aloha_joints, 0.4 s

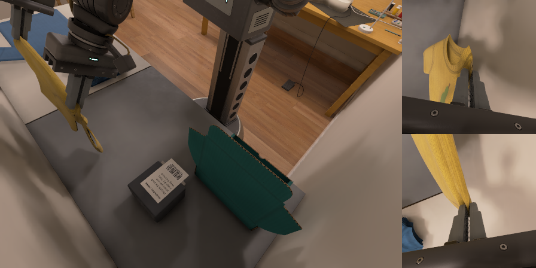R joints 114 4 -110 66 -66 0 -120, 730 -64 301, 55 4 -83, 83 6 55, 5. L joints 120 23 -119 85 -62 -1 66, 708 230 300, 55 5 -84, 83 6 55, 4. Torso joints 699. Base. Camera 718 593 625, -43 -38 -82, -77 64 10
[2.099, 0.396, -2.077, 1.476, -1.084, -0.020, 1.152, 0.04, 1.985, 0.061, -1.918, 1.147, -1.143, 0.006, -2.093, 0.04, 0.699, 0.000, 0.000, 0.000]

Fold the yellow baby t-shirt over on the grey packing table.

[2.103, 0.403, -2.076, 1.492, -1.077, -0.049, 1.160, 0.06, 1.988, 0.072, -1.915, 1.176, -1.133, -0.026, -2.078, 0.06, 0.699, 0.000, 0.000, 0.000]
